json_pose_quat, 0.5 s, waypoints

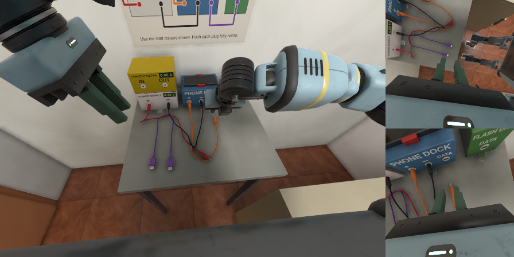R 571 -128 70, 48 -1 -88, -2 -100 0, 21. L 401 107 252, 1 -30 -95, -100 -2 0, 21. Base. Head -5 52. Camera 213 -7 424, 61 -5 -79, -9 -100 0
{"right": {"position": [0.571, -0.128, 0.070], "rotation": [0.002, 0.969, -0.011, 0.248], "gripper": 0.021}, "left": {"position": [0.401, 0.107, 0.252], "rotation": [0.107, 0.706, -0.691, 0.110], "gripper": 0.021}, "base": [0.000, 0.000, 0.000], "head": [-0.088, 0.906]}

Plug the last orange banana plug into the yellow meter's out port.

{"right": {"position": [0.568, -0.129, 0.015], "rotation": [0.005, 0.969, -0.012, 0.245]}, "left": {"rotation": [0.107, 0.707, -0.691, 0.111]}}
